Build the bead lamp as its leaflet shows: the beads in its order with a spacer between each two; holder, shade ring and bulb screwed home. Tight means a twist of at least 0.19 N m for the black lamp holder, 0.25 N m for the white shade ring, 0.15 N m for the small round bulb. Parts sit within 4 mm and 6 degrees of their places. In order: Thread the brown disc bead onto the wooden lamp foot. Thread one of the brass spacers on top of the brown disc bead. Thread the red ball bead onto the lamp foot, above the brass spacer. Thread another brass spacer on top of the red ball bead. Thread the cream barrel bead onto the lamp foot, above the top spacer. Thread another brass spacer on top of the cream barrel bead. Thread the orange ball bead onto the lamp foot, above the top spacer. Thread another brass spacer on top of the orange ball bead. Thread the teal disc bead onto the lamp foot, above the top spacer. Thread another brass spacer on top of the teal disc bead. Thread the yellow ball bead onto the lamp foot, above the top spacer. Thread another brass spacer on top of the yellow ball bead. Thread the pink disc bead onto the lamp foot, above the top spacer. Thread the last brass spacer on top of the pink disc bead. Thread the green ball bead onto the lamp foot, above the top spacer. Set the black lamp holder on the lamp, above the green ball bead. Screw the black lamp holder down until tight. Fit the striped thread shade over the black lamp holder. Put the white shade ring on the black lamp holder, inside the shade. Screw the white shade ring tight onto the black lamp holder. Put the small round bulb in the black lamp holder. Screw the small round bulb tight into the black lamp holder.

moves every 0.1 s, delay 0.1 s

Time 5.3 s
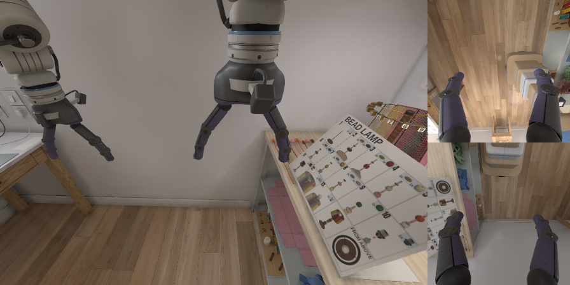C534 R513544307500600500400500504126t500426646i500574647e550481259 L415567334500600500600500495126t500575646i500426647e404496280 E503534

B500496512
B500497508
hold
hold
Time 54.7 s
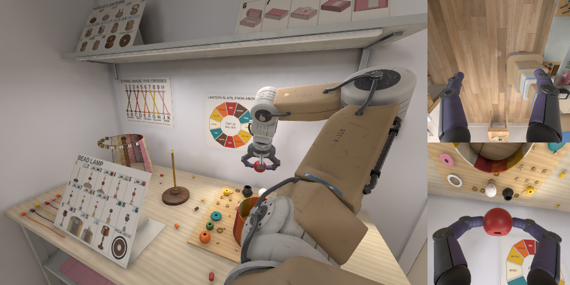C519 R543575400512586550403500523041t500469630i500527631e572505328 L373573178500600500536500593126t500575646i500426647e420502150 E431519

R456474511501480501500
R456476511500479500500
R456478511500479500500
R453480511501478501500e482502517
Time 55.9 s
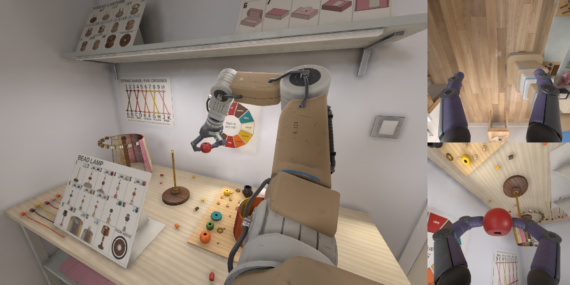C519 R491563413473586544415500448041t500469630i500527631e550504344 L374573178500600500536500593126t500575646i500426647e420502150 E431519

R501501498
hold
hold
hold
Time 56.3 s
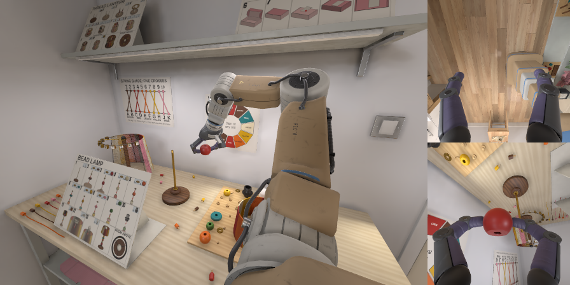C519 R490565413473586544414500448041t500469630i500527631e550505345 L374573178500600500536500593126t500575646i500426647e420502150 E431519

B502500500
B509499500
B518498500
B527497500
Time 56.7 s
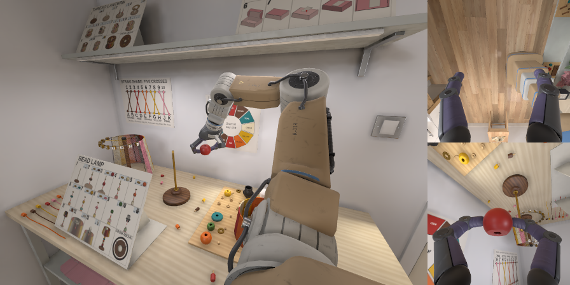C519 R490565413473585544414499448041t500469630i500527631e550505345 L373573178500600500536500593126t500575646i500426647e420502150 E431519

B534496500
B539495500
B542495500
B545495501
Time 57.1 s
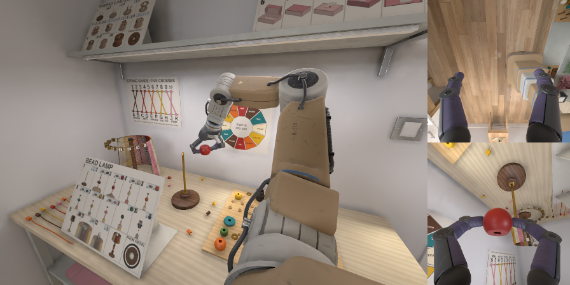C519 R490565413473586544414500448041t500469630i500527631e552505344 L373573178500600500536500593126t500575646i500426647e422502149 E431519

B542496501
B541496500
R501498498 B536496500
B530496500
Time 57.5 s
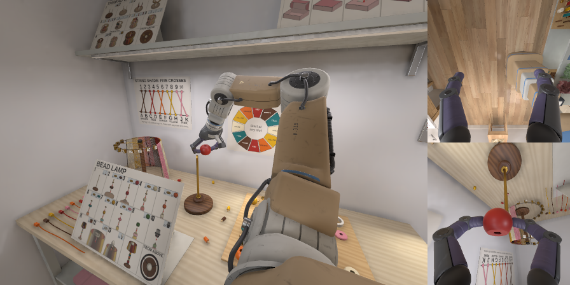C519 R490565413473586544414500448041t500469630i500527631e552505344 L374573178500600500536500593126t500575646i500426647e423502149 E431519

B523497500
B514498500
hold
hold
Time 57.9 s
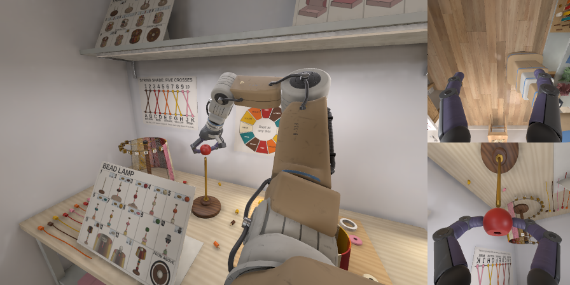C519 R491565413473586544414500448041t500469630i500527631e552505344 L374573177500600500536500593126t500575646i500426647e422502149 E431519

hold
hold
hold
hold
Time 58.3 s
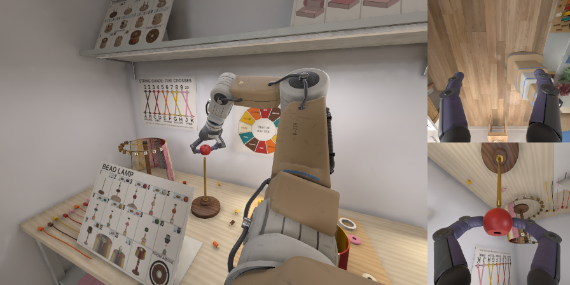C519 R490565413473586544414500448041t500469630i500527631e550505345 L373573178500600500536500593126t500575646i500426647e420502150 E431519

hold
hold
R500500499
R499502500
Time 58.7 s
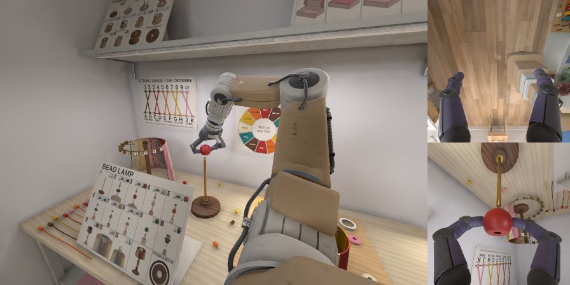C519 R490565413473586544414500448041t500469630i500527631e550505345 L374573178500600500536500593126t500575646i500426647e420502150 E431519

R499503500
R500503499
R501504499
R501504499
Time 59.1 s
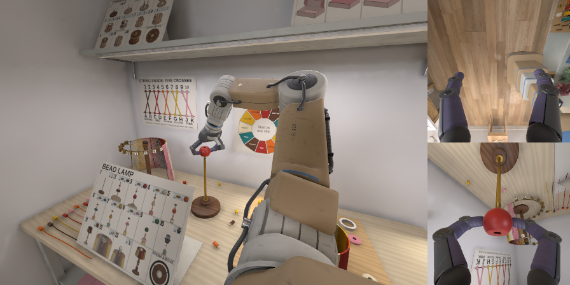C519 R489568413473586544414499448041t500469630i500527631e550505346 L374573178500600500536500593126t500575646i500426647e420502150 E431519

R501504498
R501504498
R501504498
R501503498
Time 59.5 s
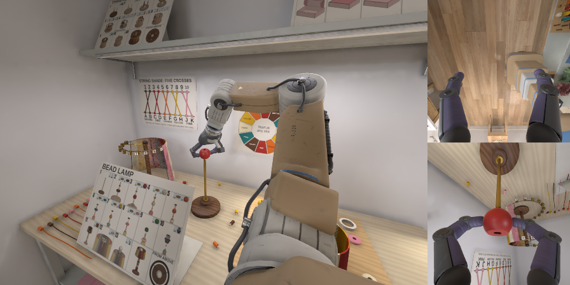C519 R489570413473586544414499448041t500469630i500527631e550507346 L374573178500600500536500593126t500575646i500426647e420502150 E431519

R501502499
hold
R501499498
hold
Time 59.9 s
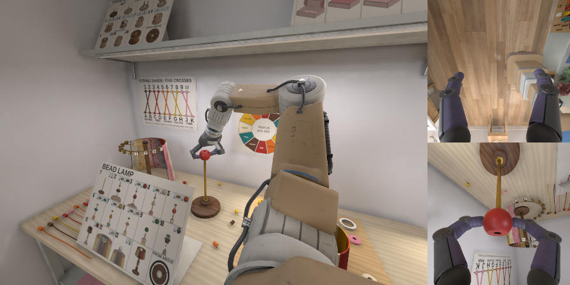C519 R490571414473586544414499448041t500469630i500527631e551508347 L374573178500600500536500593126t500575646i500426647e420502150 E431519

hold
R500509499
R500520499
R501530499
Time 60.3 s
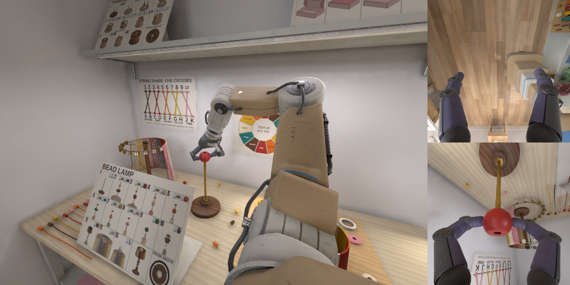C519 R489573413473586544414499448041t500469630i500527631e551509348 L374573178500600500536500593126t500575646i500426647e420502150 E431519

R501536498
R501541498
R501540498
R501539498
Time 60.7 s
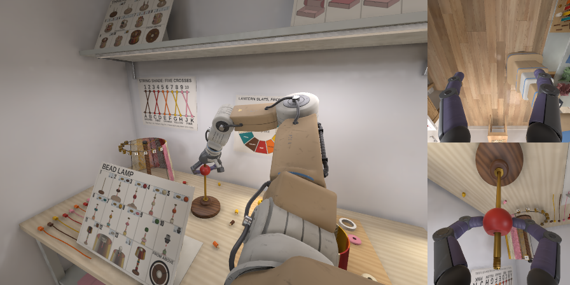C519 R489591413473586544414499448041t500469630i500527631e552517352 L374573178500600500536500593126t500575646i500426647e420502150 E431519

R501540498
R500540498
R501539499
R501534499
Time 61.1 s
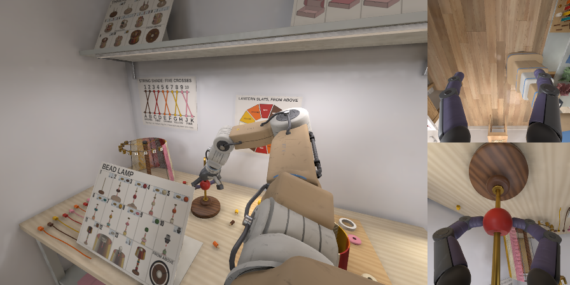C519 R489610413473586544414499448041t500469630i500527631e552526356 L374573178500600500536500593126t500575646i500426647e420502150 E431519

R501528498
R501519498
R501511498
R501503499
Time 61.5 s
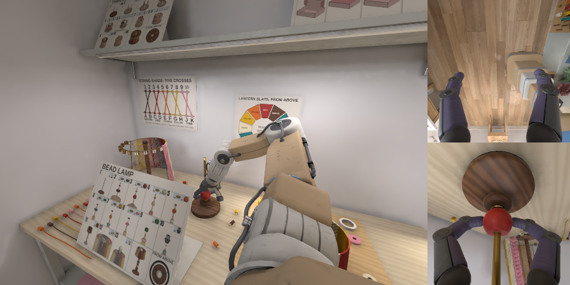C519 R489621413473586544414499448041t500469630i500527631e551533358 L374573178500600500536500593126t500575646i500426647e420502150 E431519

hold
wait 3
R500498499
hold
hold
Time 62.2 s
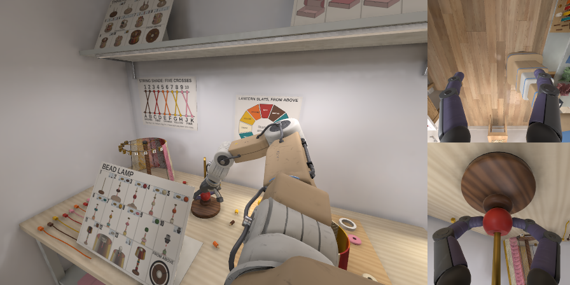C519 R489622414473586544414499448041t500469630i500527631e551534359 L374573178500600500536500593126t500575646i500426647e420502150 E431519

Rt500502499i500495498
Rt500501500i500498500
Rt500499500i500501500
Rt500497500i500503500
Rt500495503i500505501
Rt500494506i500510506
Rt500497505i500507505
hold
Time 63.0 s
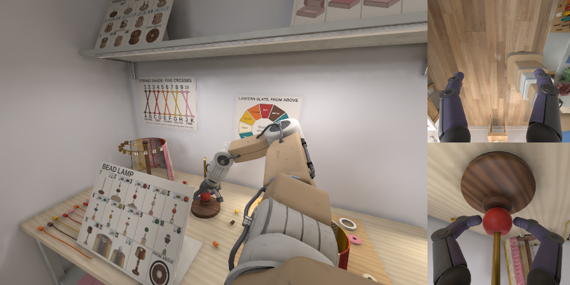C519 R489622414473586544414499448055t500462634i500534634e550534359 L374573178500600500536500593126t500575646i500426647e420502150 E431519

Rt500501501
hold
R501497498
R504492492
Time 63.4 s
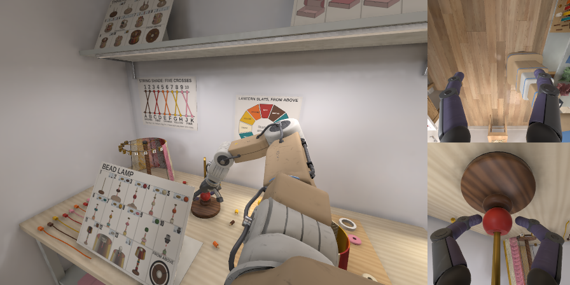C519 R489622414473586544414499448057t500463636i500537636e550534359 L374573178500600500536500593126t500575646i500426647e420502150 E431519

R510487485
R522481478500498499500
R533479475499496499500
R544483481498495499500
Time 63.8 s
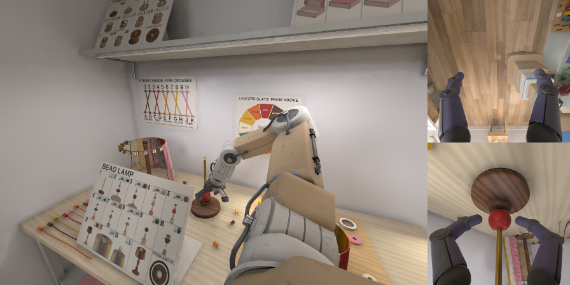C519 R494617408473586544415500448057t500463636i500537636e554526355 L374573178500600500536500593126t500575646i500426647e420502150 E431519

R552488490497493498500
R554492499497492498500
R554494505497492498500
R553496511497493498500
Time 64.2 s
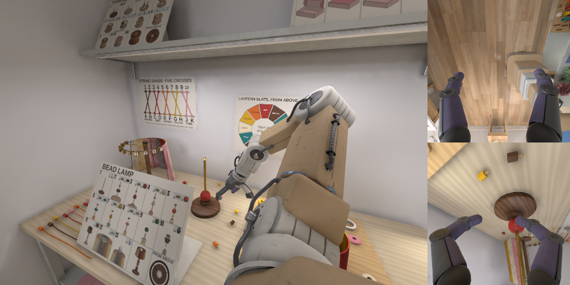C519 R517612404471588538421500439057t500463636i500537636e563514344 L373573178500600500536500593126t500575646i500426647e420502150 E431519

R551499515497493498500
R552502517497492498500
R551506517498492498500
R551509518498493497500
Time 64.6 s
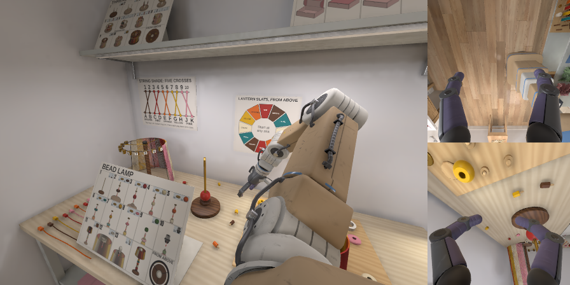C519 R539613411469590531429499430057t500463636i500537636e567515342 L373573178500600500536500593126t500575646i500426647e420502150 E431519

R549511517498493497500
R548514516498493497500
R546517515499493497500
R538518513500495498500
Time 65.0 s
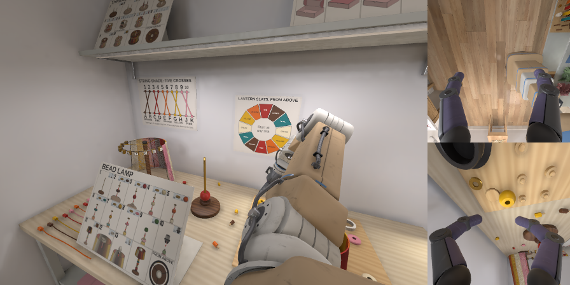C519 R560619418469592524437499422057t500463636i500537636e567526347 L373573178500600500536500593126t500575646i500426647e420502150 E431519

R528517509500497498500
R516513505
R508509503
R503504501501500499500
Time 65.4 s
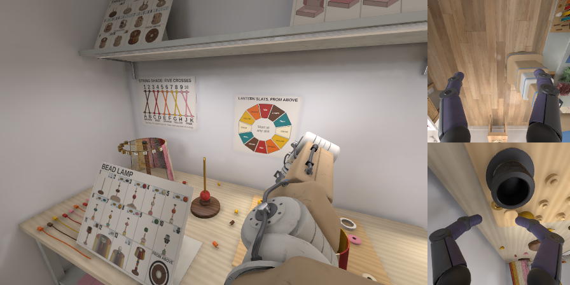C519 R570626422470593521441499419057t500463636i500537636e566541352 L373573178500600500536500593126t500575646i500426647e420502150 E431519

hold
hold
hold
R502503497500497500500t500512494i500488495
R502508497500493500500t500503499i500495499
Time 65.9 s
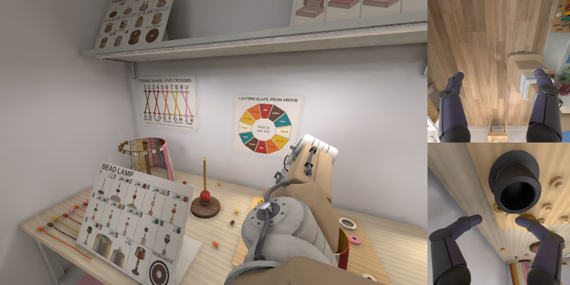C519 R571627422470593522441500419057t500463636i500537636e566543352 L373573178500600500536500593126t500575646i500426647e420502150 E431519

R500509498t500500499i500497496
R499507499500498500500t500505497i500499497
R501506498t500507496i500499497
R500504499i500498499
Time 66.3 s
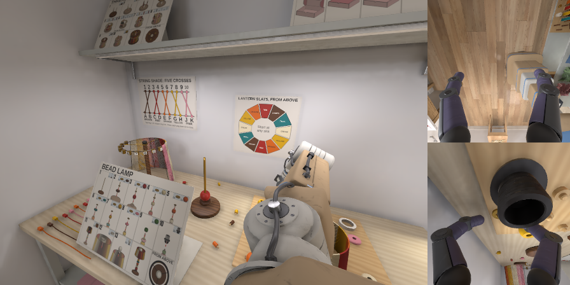C519 R571631422469593520446500416047t500467634i500530633e565549353 L373573178500600500536500593126t500575646i500426647e420502150 E431519

R500503499t500501499i500495500
R500502498t500504499i500496499
R500501498t500507498i500491497
Rt500500499i500498499
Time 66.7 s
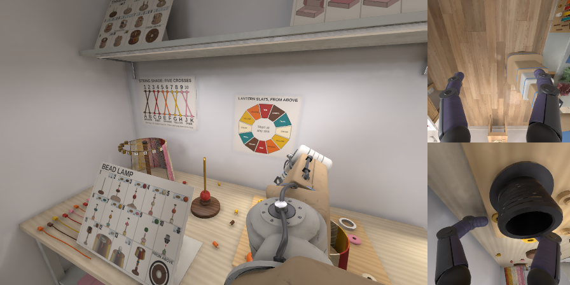C519 R571634422469593520447500415036t500474630i500527631e565551353 L373573178500600500536500593126t500575646i500426647e420502150 E431519

Rt500501499i500494498
Rt500496502i500502502
Rt500502502i500497502
Rt500503501i500497502
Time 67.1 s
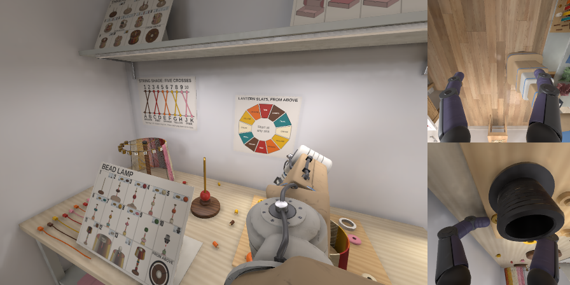C519 R571634422469593520447500415027t500477629i500521629e565551353 L373573178500600500536500593126t500575646i500426647e420502150 E431519

Rt500504501
Rt500504500i500495500
Rt500503500i500495500
Rt500498500i500499500
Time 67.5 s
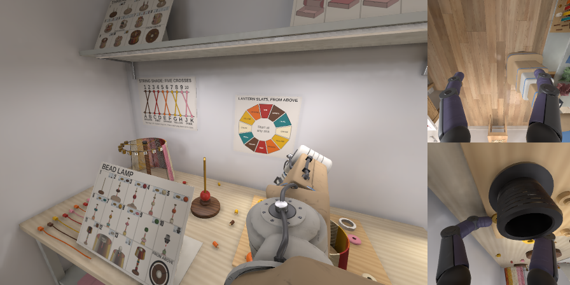C519 R571634422469593520447500416021t500481630i500518630e565551353 L373573178500600500536500593126t500575646i500426647e420502150 E431519

Rt500501499i500496498
Ri500496498
Rt500503499i500495498
R501498499
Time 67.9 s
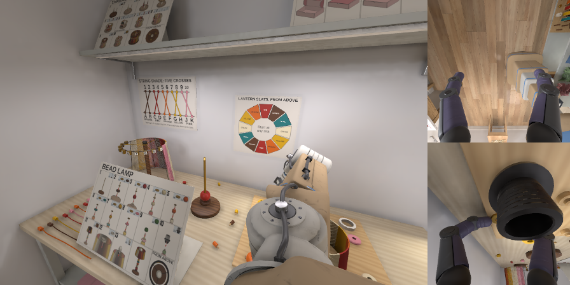C519 R571634422469593520447500416020t500480629i500517630e565551353 L373573178500600500536500593126t500575646i500426647e420502150 E431519

R501494499
R500488498
R497477497500501500500t500504498i500494498
R492468497t500503499i500496499
